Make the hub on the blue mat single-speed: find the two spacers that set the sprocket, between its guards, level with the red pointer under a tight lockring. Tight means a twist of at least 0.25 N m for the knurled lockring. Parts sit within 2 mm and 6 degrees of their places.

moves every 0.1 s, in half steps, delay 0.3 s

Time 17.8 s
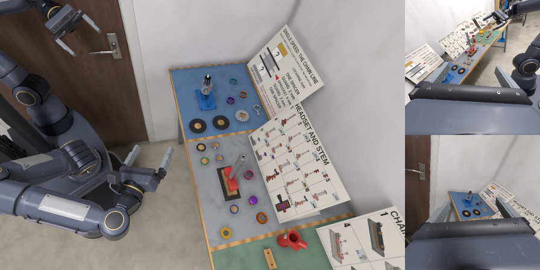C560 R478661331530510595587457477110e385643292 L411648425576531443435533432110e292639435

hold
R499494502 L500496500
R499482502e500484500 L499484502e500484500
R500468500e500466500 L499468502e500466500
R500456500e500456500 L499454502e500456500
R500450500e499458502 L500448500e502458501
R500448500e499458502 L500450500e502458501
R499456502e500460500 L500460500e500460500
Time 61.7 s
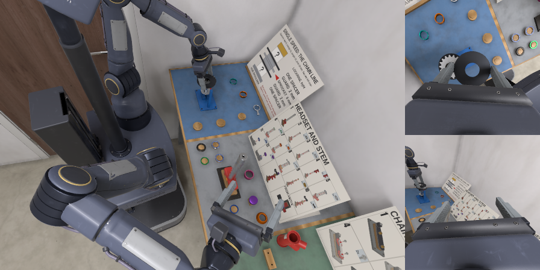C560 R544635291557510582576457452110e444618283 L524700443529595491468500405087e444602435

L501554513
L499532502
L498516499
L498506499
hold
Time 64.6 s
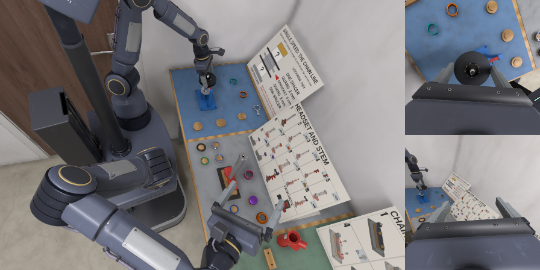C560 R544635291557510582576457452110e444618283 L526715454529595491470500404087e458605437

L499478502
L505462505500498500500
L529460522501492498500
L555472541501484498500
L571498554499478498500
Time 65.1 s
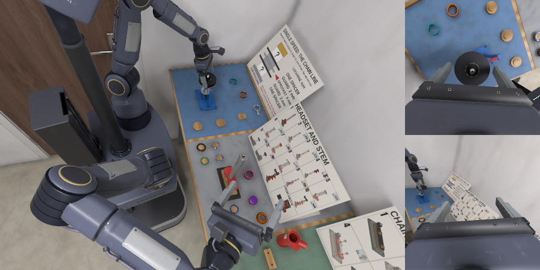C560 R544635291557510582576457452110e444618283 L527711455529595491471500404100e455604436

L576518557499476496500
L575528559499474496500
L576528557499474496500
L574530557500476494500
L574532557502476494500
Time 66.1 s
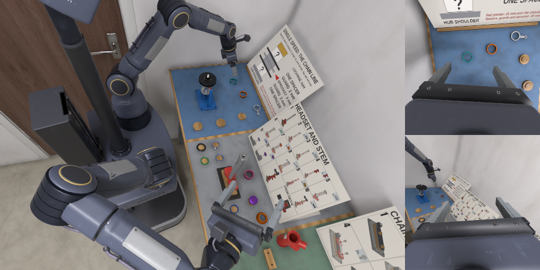C560 R544635291557510581576457452110e444618283 L563720482535594504512500401100e492625440

L498538501
L498520501
hold
L498500499
hold
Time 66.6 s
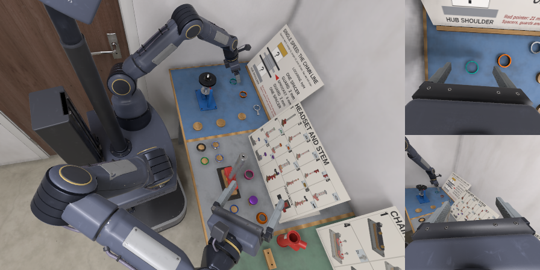C560 R544635291557510582576457452110e444618283 L567735485536593507518500402100e498632443

hold
hold
L498512499498500499460
L498528499
L498536501
L498536499
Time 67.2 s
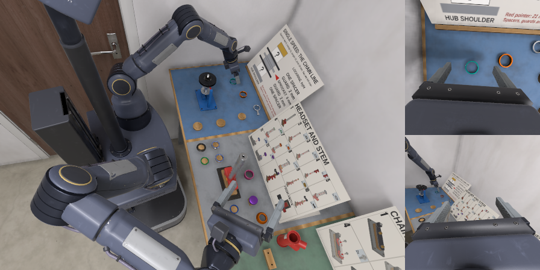C560 R544635291557510582576457452110e444618283 L567737485537593507518500402100e498634444

L498530499
L498522499
L498512501
L498504501
L498500499
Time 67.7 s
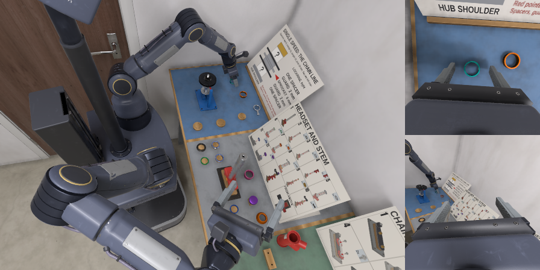C560 R544635291557510582576457452110e444618283 L567746485537593506518500402067e501638446

hold
hold
hold
L498498501500500500468
hold
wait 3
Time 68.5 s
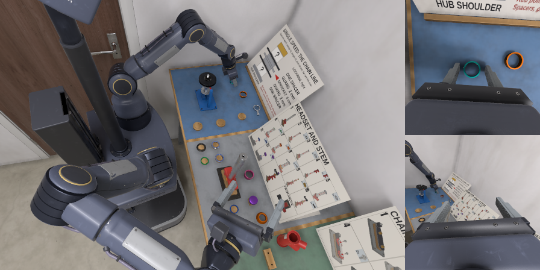C560 R544635291557510582576457452110e444618283 L567747485537593506518500402060e501639446

hold
hold
hold
L496488499
L496470499
L491446496
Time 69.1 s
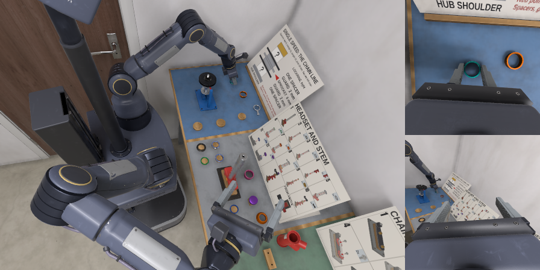C560 R544635291557510582576457452110e444618283 L567747485537593506518500402040e501639446

L481426487500502500500
L467416477
L454420469499504502500
L448428463499504502500
L442434460500504500500
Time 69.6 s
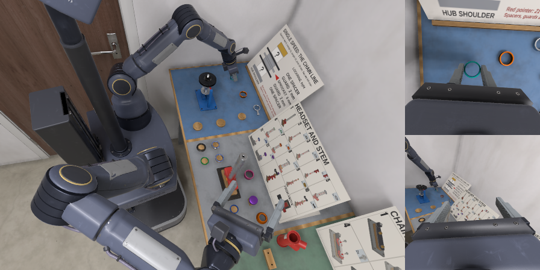C560 R544635292557510582576457452110e444618283 L564734483537593506518500402040e494627441

L439436457500504500500
L435436456499504502500
L435440456499504502500
L436440454499504502500
L436446454499504502500
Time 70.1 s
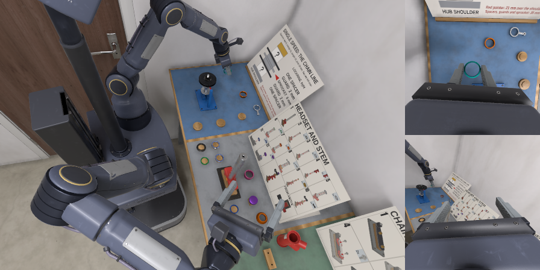C560 R544635291557510582576457452110e444618283 L550715472537593505514500401040e475611433

L430452453500504500500e400468488
L435480456e418480497
L449522466e463492501
L468544479e498500501
L487542493e515504504
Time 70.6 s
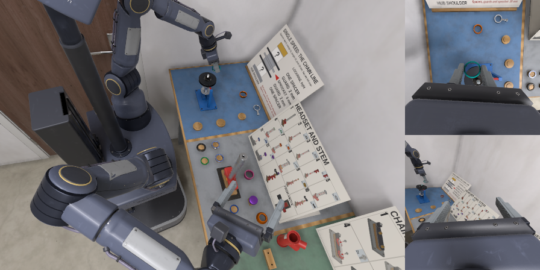C560 R544635291557510582576457452110e444618283 L532700459538593504510500401040e451601428

L496528499
L498512499
hold
hold
L499500502
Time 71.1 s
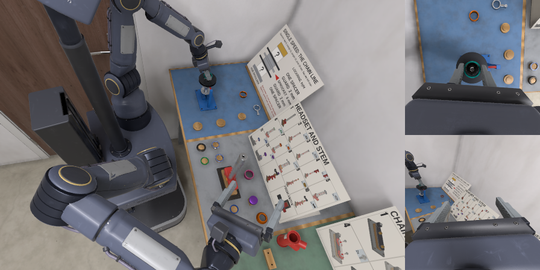C560 R544635291557510582576457452110e444618283 L526709455537593504510500401040e452602429

hold
hold
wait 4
L500504500
L500506500
L498508501
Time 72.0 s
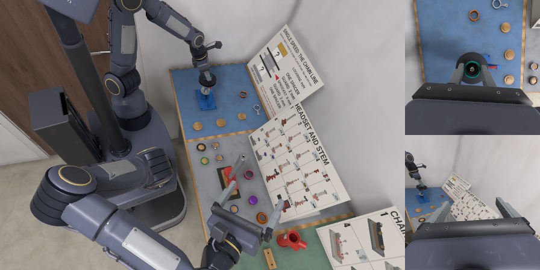C560 R544635291557510582576457452110e444618283 L526710455537593504510500401040e453602429

L498508501
L498508501
L500508500
L498508499
L498506501
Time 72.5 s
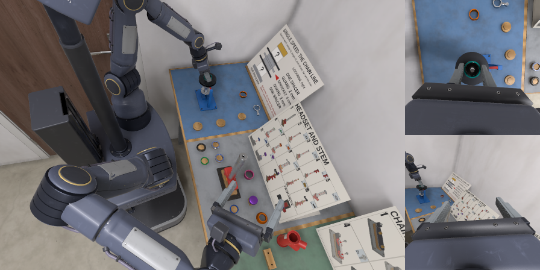C560 R544635291557510582576457452110e444618283 L526712455537593504510500401040e454602429

hold
hold
R499522502492498508460 L498502501499502502516
R499548502483494518460 L498500501
R500576500473490526460 L498500501500500500500
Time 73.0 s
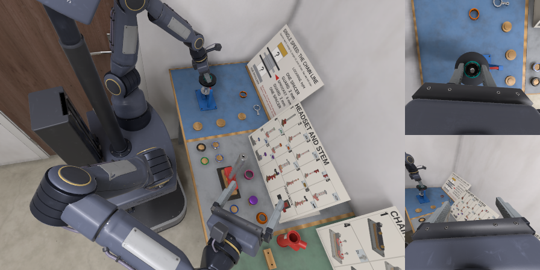C560 R544635291557510582576457452110e444618283 L526713455537593504510500401040e455603430

R499596498463488532460
R497606495458488534470 L500498500
R496612493454488533500 L500492500
R496610493453488531500 L496476501
R496608493451486529500 L485462502499498502500
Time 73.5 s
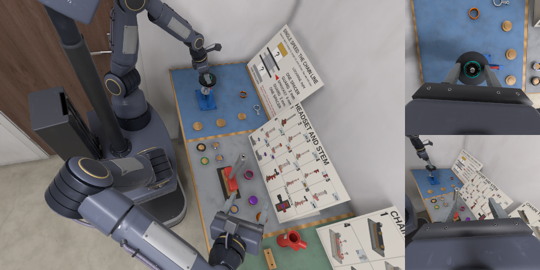C560 R544657291543545578589467470061e455611286 L526713455537593503510500400056e455603430

R496604491452488527500 L450472508500490506500
R497604489450488524500 L418494514499482510500e450490479
R495602486447488521500 L403522514496478514500e476494465
R498602485445488519500 L401540513496474515500e503496455
R500602484446488517500 L401548513496472515500
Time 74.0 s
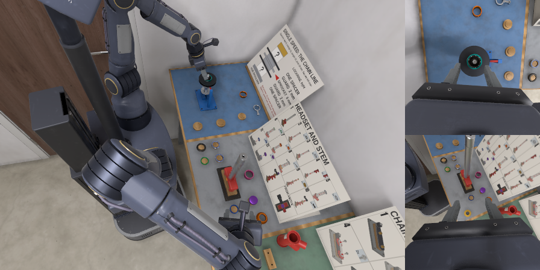C560 R544687288518584552598484493060e471606293 L517707456533594506517500401056e445600427

R502598486447488513500 L404550512495472517500
R501596490457490507500 L404552512495474517500
R503596490470492504500 L402552511494474515500
R502592492483496502500 L404550512492472514500
R501582496 L406550512492474514500
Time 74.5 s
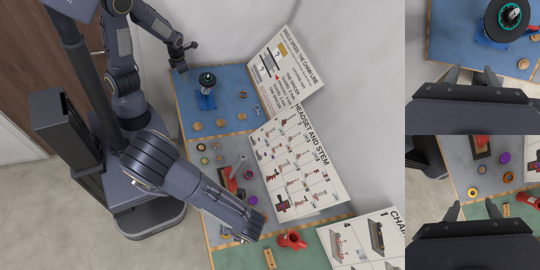C560 R544715284501600508600498509060e488605299 L490720459517598507541500409056e447600421

R500558500 L411548510495482511500
R498538499 L417544509498490506500
R498518499 L438530508499496502500
R498506499500500500500 L457520505
L479510503
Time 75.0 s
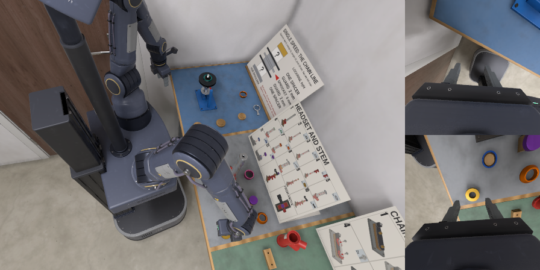C560 R545735283500600500599500511060e509610304 L466733462506600504558500418056e450602434

hold
R498500499
hold
hold
hold
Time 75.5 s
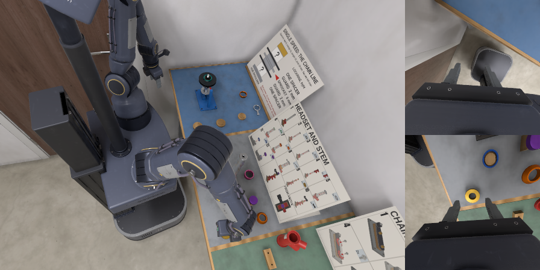C560 R545736283500600500599500511060e511610304 L460736463505600504558500419056e448603439

hold
hold
R496496501
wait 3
R498514499
R498530499
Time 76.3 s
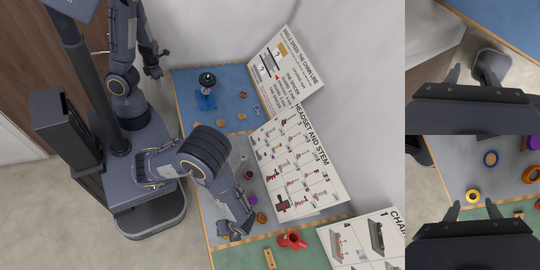C560 R544736283500600500599500511060e510610304 L460736463505600504558500419056e448603439

R498540499
R498542499
R498534499
R498522499
R498510499
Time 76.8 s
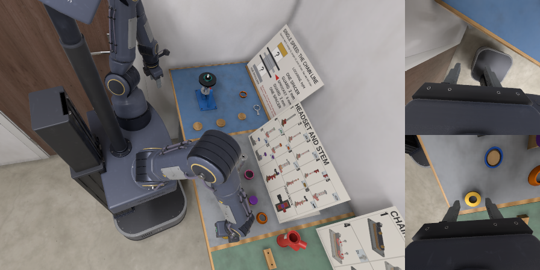C560 R544744283500600500599500511060e518614302 L460736463505600504558500419056e448603439

hold
R498500499
hold
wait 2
R498498499500500500469
hold
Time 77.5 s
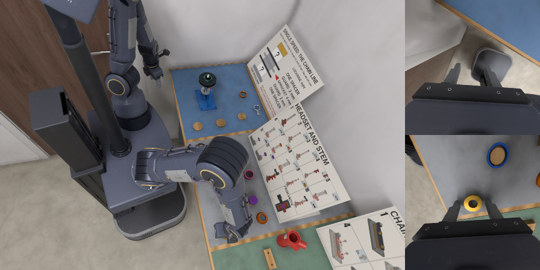C560 R544748283500600500599500511060e521617301 L460736463505600504558500419056e448603439

hold
hold
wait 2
R498486499
R498462499
R498432501
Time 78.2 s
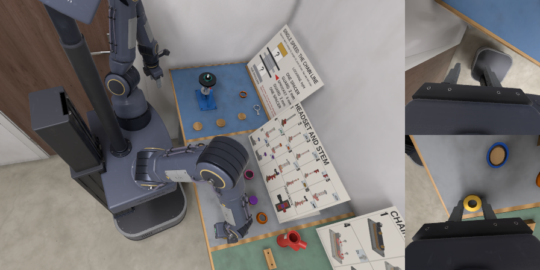C560 R544747283500600500599500511041e521617301 L460736463505600504558500419056e448603439

R498402501
R498386501500492500500
R498386501500478500500
R498394499500460500500
R499406498499444502500
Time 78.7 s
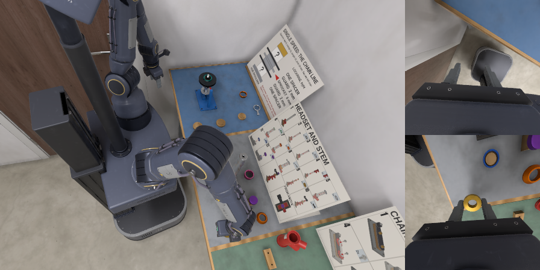C560 R545733283500600500599500511041e507609304 L460736463505600504558500419056e448603439

R501408498498432501500
R500410500498428499500
R498410499500428500500
R498408499499428502500
R501410504499428502500
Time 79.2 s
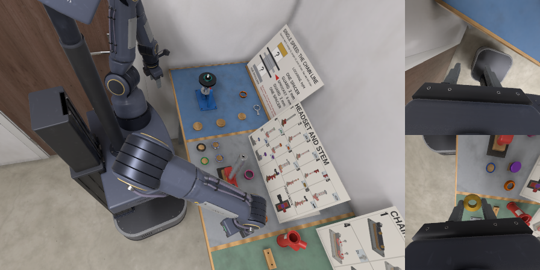C560 R544703283500600499583500556041e475606292 L460736463505600504558500419056e448603439

R499414512500428500500e477516471
R498416524500428500500e481518470
R496424540500428500500
R493438558499428502500
R491458574499428502500
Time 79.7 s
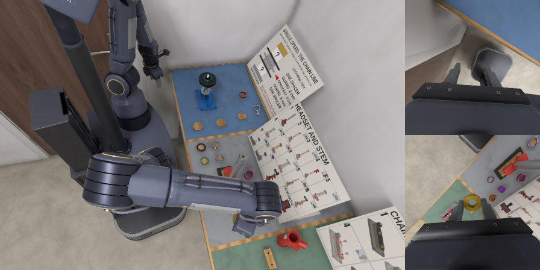C560 R544679285501600500530500595041e466610284 L460736463505600504558500419056e448603439

R490476584500428500500
R490490586502430501500
R490500586502430501500
R489504588500430500500
R491504589500430500500
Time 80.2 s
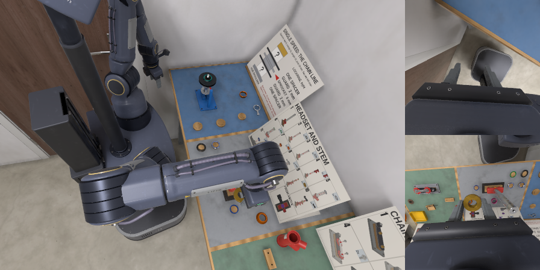C560 R542667303501600500462501593041e468612281 L460736463505600504558500419056e448603439

R491506589502430501500
R490506586502430501500
R488504586500430500500
R490504586500432500500
R490506586502430501500
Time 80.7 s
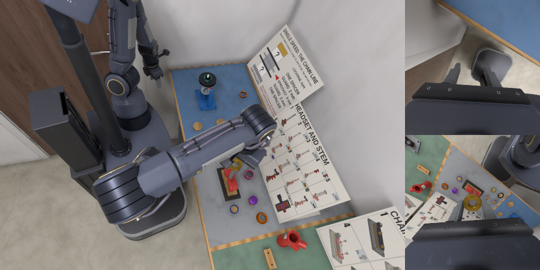C560 R540668327500600500413500549041e476610284 L460736463505600504558500419056e448603439

R489506588502430501500
R490504586502430501500
R491502566502446499500
R494502530501476498500
hold
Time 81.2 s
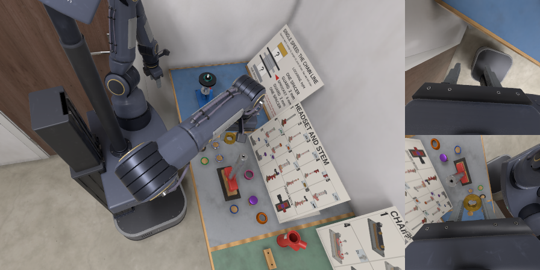C560 R537670352499600500401499483041e485605296 L460736463505600504558500419056e448603439

R499498498502500501500
hold
hold
R495502534500470500500
R492504570498440499500
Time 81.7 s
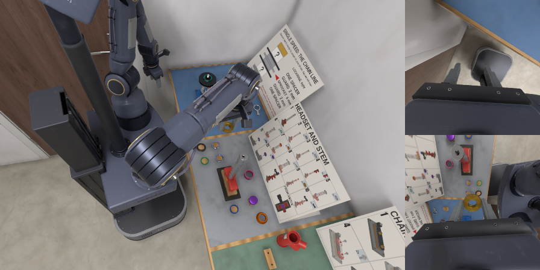C560 R536670358500600500406500466041e486605298 L460736463505600504558500419056e448603439

R489506588498430499500
R490504586501430498500
R488504586502430499500e518492567
R488506586502430501500
R488506586500430500500
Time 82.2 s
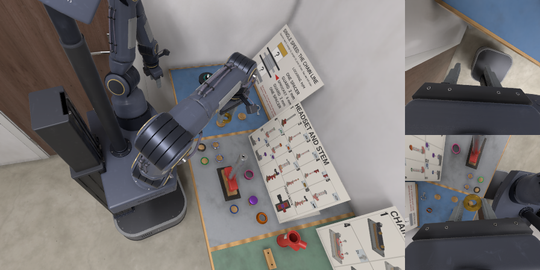C560 R535671373500600499428499430041e492602310 L460736463505600504558500419056e448603439

R490506586500428500500
R490504584502432501500
R490504584502432501500
R488504586502430501500
R489504582502430499500
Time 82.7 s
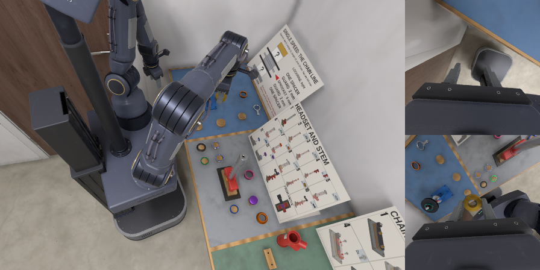C560 R532673397500600499488499401041e498603330 L460736463505600504558500419056e448603439

R490506584502428499500
R490506584500432500500
R490506586500430500500
R490508584502434501500e513536576
R489518590502452501500
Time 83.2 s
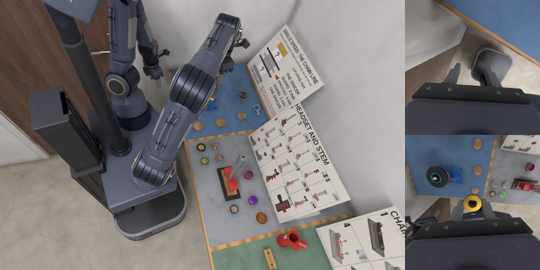C560 R529675421500600500553500415041e505609350 L460736463505600504558500419056e448603439

R487536598502470499500
R490568586502486499500
R492594568
R494602538
R496600514
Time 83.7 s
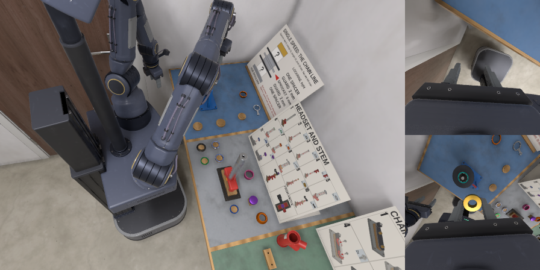C560 R526681447500600500585500448041e507623373 L460736463505600504558500419056e448603439

R500572500
R499546496
R499522498
R499510498
hold
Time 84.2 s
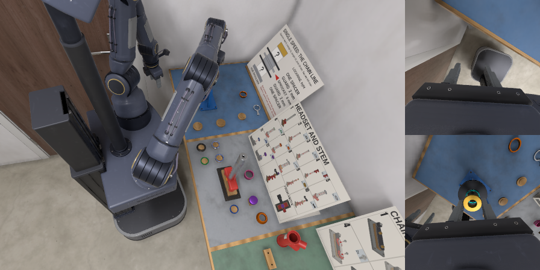C560 R525706455500600500586500448041e510630380 L460736463505600504558500419056e448603439

hold
hold
hold
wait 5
R500498494
hold
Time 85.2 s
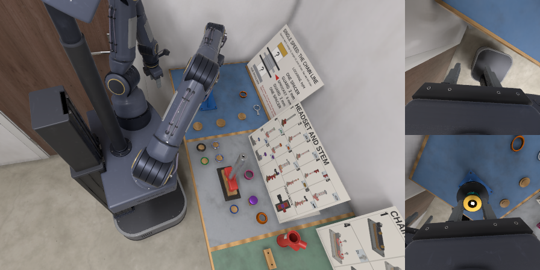C560 R525708455500600500586500448041e510630380 L460736463505600504558500419056e448603439

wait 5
R499500498
R498502499
R498504499
R498504499
R499506498
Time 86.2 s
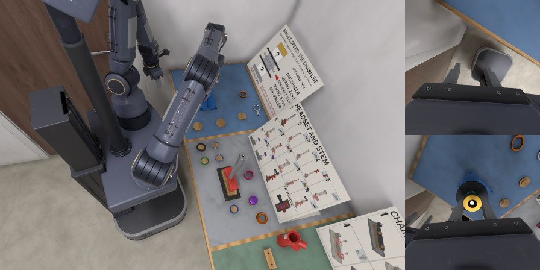C560 R525708455500600500586500448041e510630380 L460736463505600504558500419056e448603439

R499506496
R501506496
R501506498
R499504498
hold
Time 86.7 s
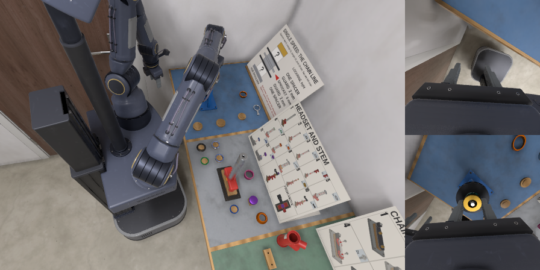C560 R525710455500600500586500448041e510631380 L460736463505600504558500419056e448603439

R499500498500500500500
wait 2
R499500498500544500500
R499500498500588500500e475496510
R499500498500604500500
R499500498500606500500
